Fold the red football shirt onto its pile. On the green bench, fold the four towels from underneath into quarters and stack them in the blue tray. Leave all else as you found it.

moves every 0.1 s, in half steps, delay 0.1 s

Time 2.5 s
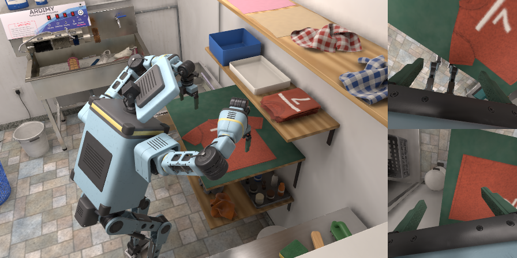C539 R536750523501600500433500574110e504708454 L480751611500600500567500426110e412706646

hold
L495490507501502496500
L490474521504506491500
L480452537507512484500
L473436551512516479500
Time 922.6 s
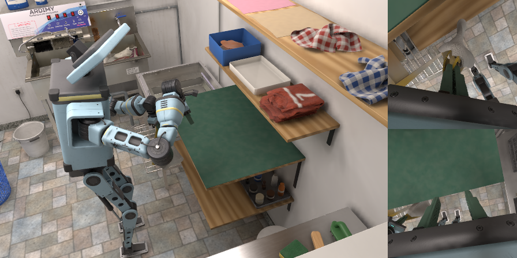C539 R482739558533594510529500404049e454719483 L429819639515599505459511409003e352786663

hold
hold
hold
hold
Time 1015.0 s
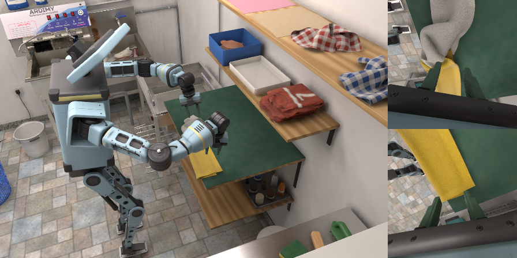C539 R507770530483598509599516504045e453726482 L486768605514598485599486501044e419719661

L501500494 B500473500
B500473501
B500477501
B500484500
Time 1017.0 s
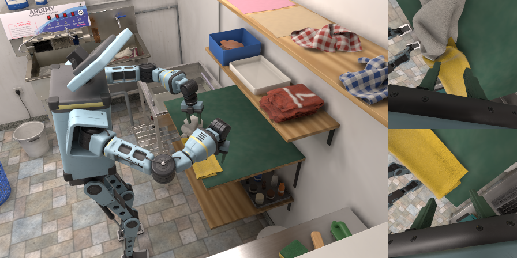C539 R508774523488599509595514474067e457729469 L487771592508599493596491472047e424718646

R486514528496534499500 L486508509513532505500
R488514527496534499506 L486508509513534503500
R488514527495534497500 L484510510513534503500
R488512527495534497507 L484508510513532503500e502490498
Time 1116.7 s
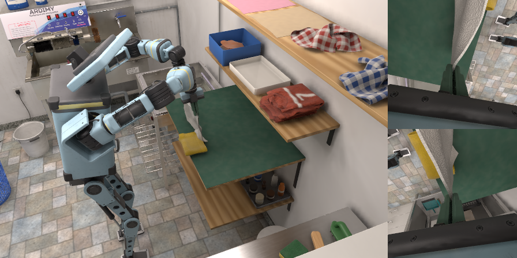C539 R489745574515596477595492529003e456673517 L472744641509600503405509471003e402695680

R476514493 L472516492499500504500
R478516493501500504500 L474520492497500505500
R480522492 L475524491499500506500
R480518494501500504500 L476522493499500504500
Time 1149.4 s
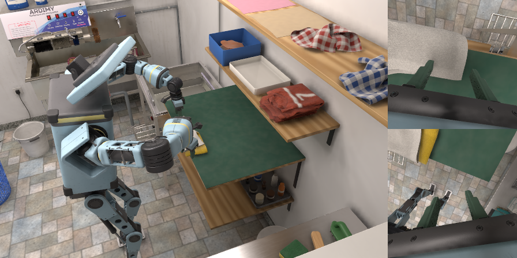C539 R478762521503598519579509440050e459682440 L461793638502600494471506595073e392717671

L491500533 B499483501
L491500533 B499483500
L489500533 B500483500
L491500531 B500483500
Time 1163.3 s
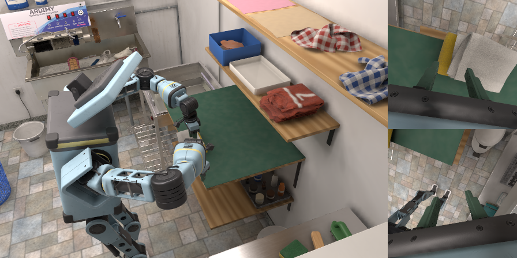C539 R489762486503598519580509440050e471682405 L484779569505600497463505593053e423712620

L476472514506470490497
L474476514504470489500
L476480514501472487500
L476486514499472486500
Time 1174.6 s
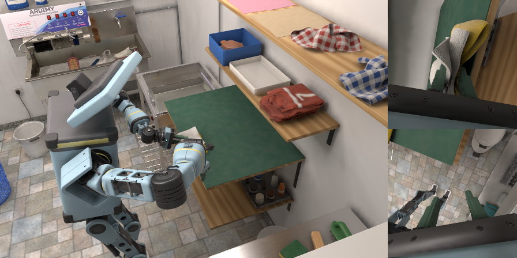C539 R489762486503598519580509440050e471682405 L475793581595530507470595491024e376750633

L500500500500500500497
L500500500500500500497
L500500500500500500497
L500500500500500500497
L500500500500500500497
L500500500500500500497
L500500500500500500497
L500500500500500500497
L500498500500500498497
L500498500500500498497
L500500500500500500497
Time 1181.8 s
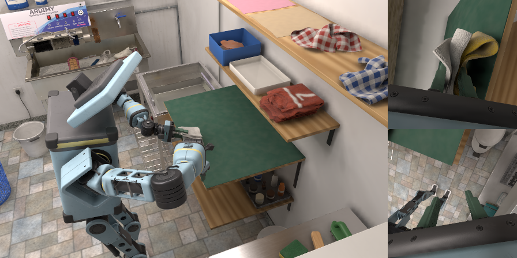C539 R489762486503598519580509440050e471682405 L476781582597525500475596493024e374744636

L506484501499502496497
L504492499500502498497
L500496500500500498497
L498500500500500498497
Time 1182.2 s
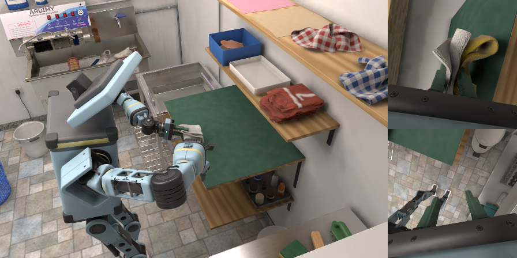C539 R489762486503598519580509440050e471682405 L477778582597524499476597493024e374743637

L500500500500500500497
L500500500502500500497
L500498500500500500497
L500500500500500500497
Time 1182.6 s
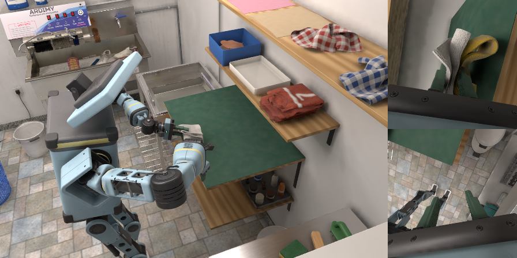C539 R489762486503598519580509440050e471682405 L477778582597524499476597493024e374743637

hold
L500500500500500498497
L500500500500500498497
L500500500500500498497
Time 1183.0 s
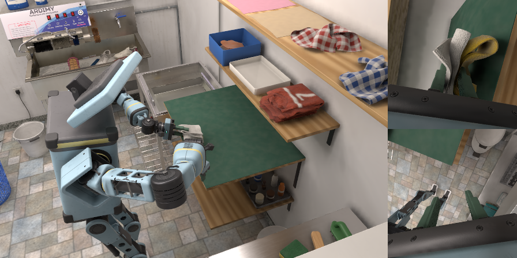C539 R489762486503598519580509440050e471682405 L477778582597524499476597493024e374743637

L500500500500500500497
L500498500500500500497
L500498500
hold
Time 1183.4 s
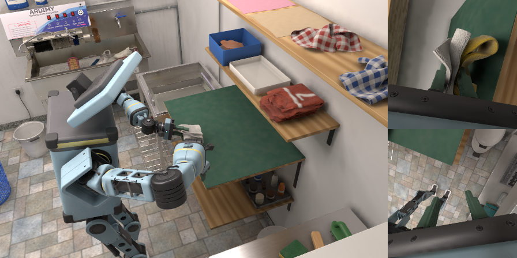C539 R489762486503598519580509440050e471682405 L477778582597524499476597493024e374743637

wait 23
L504492501500500500500e507490503
L507484503500500502500
L511474504499502504500
L513472503497502507497
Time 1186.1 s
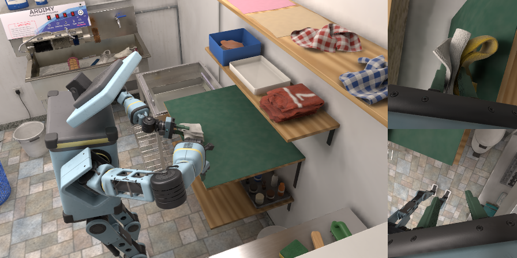C539 R489762486503598519580509440050e471682405 L478776583597525498475596493024e375741638

L518466506497502507500
L518466506497502507500
L515466505497502507497
L515468505498500509497
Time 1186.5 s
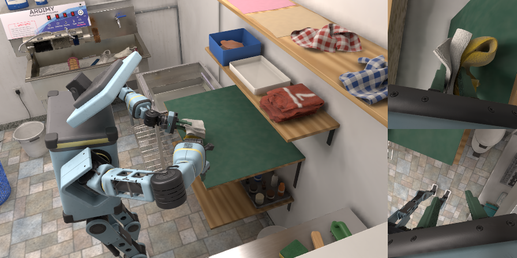C539 R489762486503598519580509440050e471682405 L482769584595530496469595491024e377736639

L518470506497500513497
L518474506494500518497
L518476506493500522497
L515478505493500522497
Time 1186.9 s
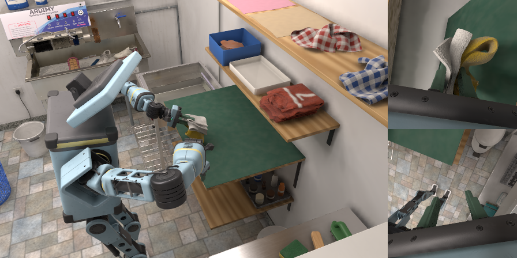C539 R489762486503598519580509440050e471682405 L486763585591540495459591488024e380730641

L515478505495500522497
L516480507495500522497
L515478505493502522500
L515478505493500524497
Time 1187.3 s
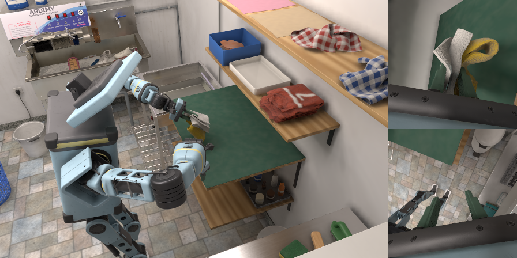C539 R489762486503598519580509440050e471682405 L489758587584554493446582484023e385722641

L515480503493500524497
L513482503493500522497
L511482504493500522497
L509482504493500522497e523468495
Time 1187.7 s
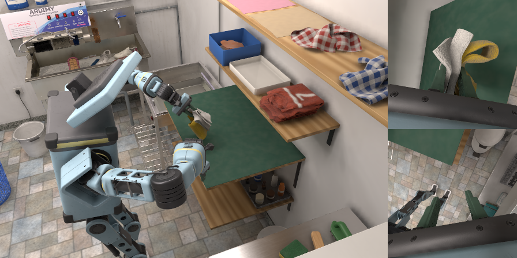C539 R489762486503598519580509440050e471682405 L492753587574567490433571480023e390716640

L509484504493500522497
L509486502495500524497
L509482502495500522497
L507484503493500522497
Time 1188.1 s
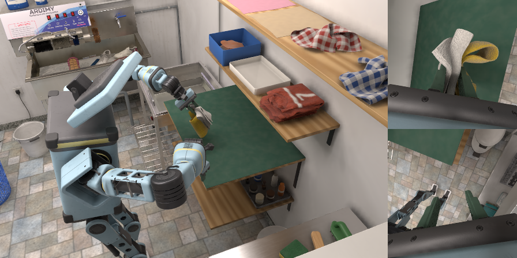C539 R489762486503598519580509440050e471682405 L494750588562577487422559477023e396710639

L507484503493500522497
L509484502493500522497
L507486503494500518497
L504490501497500513497
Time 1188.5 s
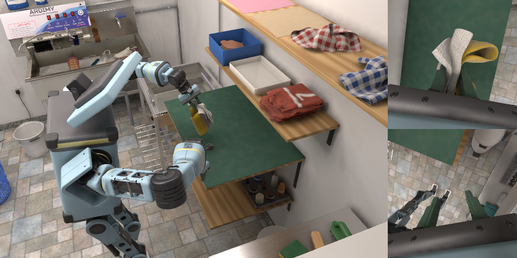C539 R489762486503598519580509440050e471682405 L496746589549585482414544474023e401707636

L502494500499500506497
hold
L500500500500500500497
L500500500498500500497
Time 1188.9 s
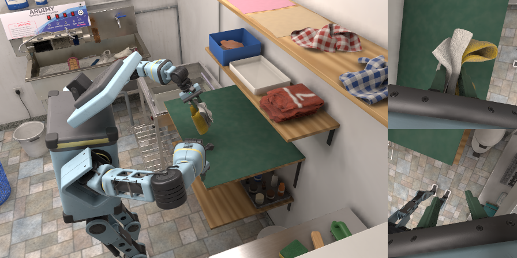C539 R489762486503598519580509440050e471682405 L497745589546587482413541474023e404706635

L500500500498500502497
hold
hold
L498500500500500500497
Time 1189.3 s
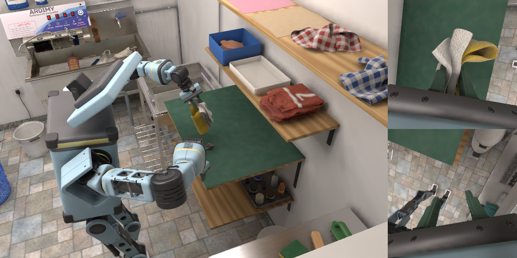C539 R489762486503598519580509440050e471682405 L497745589546587481412540474023e404706634

L498500500500500500497
L500500500500500500497
hold
hold
L500500500500500502497
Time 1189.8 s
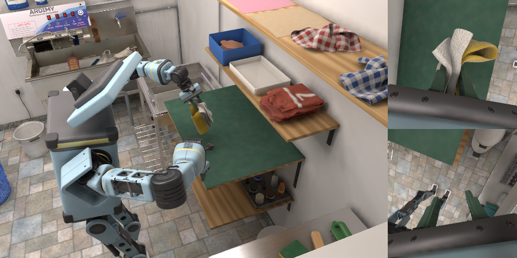C539 R489762486503598519580509440050e471682405 L497745589546587481412541474023e404706635

hold
L498500500500500500497
L498500500498500500497
L500500500498500500497
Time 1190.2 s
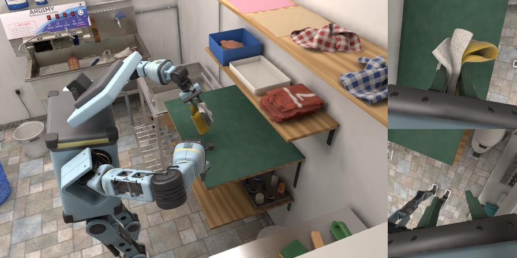C539 R489762486503598519580509440050e471682405 L496745589546587481412541474023e404706635

hold
hold
hold
hold
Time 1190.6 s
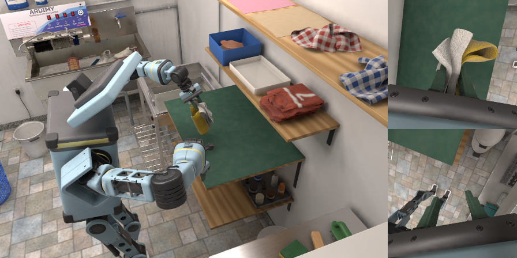C539 R489762486503598519580509440050e471682405 L497745589546587481412541474023e403706635

hold
hold
hold
hold
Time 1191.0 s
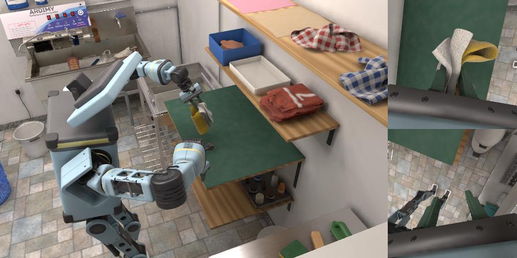C539 R489762486503598519580509440050e471682405 L497745589546587481412541474023e404706635

hold
hold
hold
hold
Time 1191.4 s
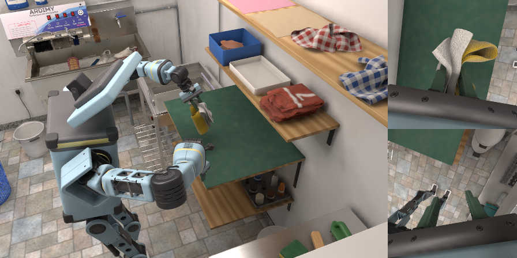C539 R489762486503598519580509440050e471682405 L497745589546587481412541474023e404706635

hold
R502486502501504496497 L500488500502500500500
R505470503502508489500 L504474501501500496500
R507454503502512483497 L506458501503500493500
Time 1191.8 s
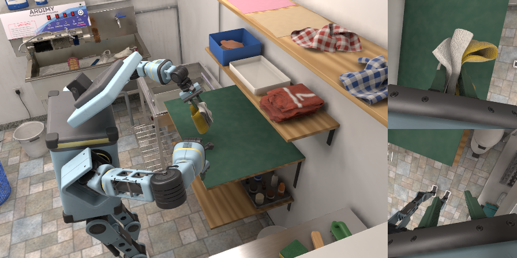C539 R489760486505598519579508439047e471682404 L497744589547586482413542474023e404706635

R507444503504516481494 L507450503504498491500
R509436504505518478500 L509444502504500489500e498476498
R512434506505520478496 L511444504502500489500e496476499
R512434506505518478500 L511444504504500489500e498478498
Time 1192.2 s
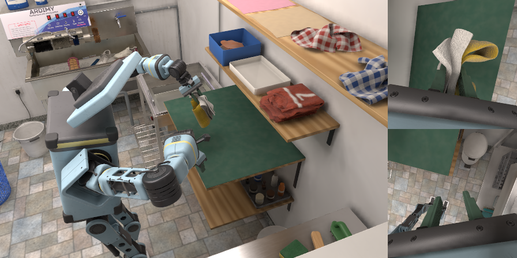C539 R491747487523595521571498430037e467676402 L499733589553583484416549475023e403702634

R509438504503518479497 L509446502504500489500e500482500
R509436504505518478500e480464504 L506444501503500487500e498482500
R509434504505518478496 L504442499503500487500e496482499
R508434506505518476500 L500438498505500485497e492480500
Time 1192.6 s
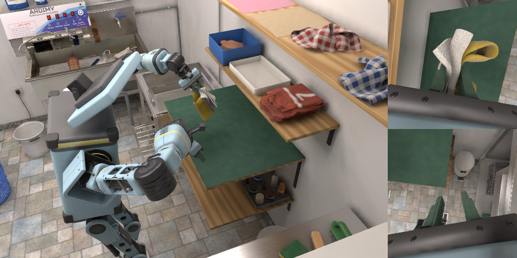C539 R494733488541589520560491420030e463669402 L501721590560579486421556476023e403698634

R505440511505518478500 L498444498505500485497e490482502
R501446522510508481500 L496448499505500485497
R495446532514496482500 L493442497505500485497
R491448541517488484500 L492440494505500485497
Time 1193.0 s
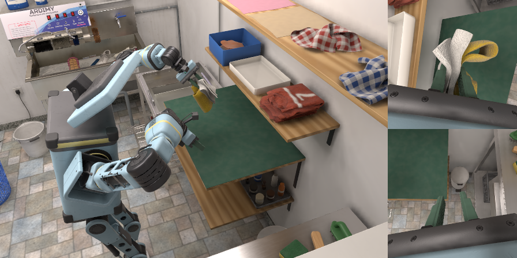C539 R494720492556580521551487415030e459661405 L500709589568572488428565479023e401694635

R487452544519486485496 L492444494505500485497
R484454549520484487500 L493444495504500483497
R483454551519482485500e495492503 L493442497504500483497
R483454553519482485500 L491442496505500485497
